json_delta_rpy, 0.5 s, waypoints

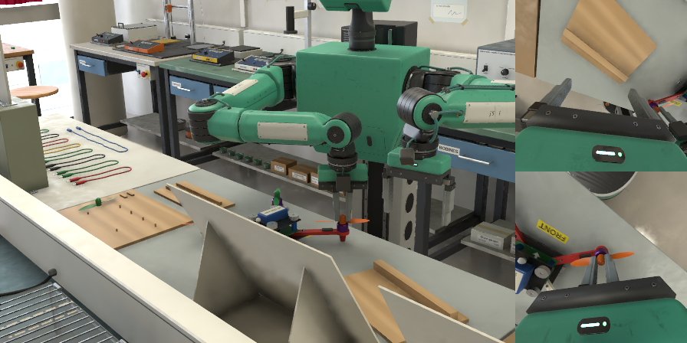R 448 157 71, -1 1 -100, -52 86 1, 15. L 564 384 171, 0 0 -100, -3 -100 0, 110. Base. Camera 1688 825 680, -76 -56 -33, -58 81 -4

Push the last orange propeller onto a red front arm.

{"right": {"position": {"x": 0.2, "y": -0.2, "z": -4.1}, "rotation": {"roll": -0.3, "pitch": -0.2, "yaw": 0.0}, "grip": 0.00}, "left": {"position": {"x": -0.1, "y": 0.0, "z": -0.4}}}
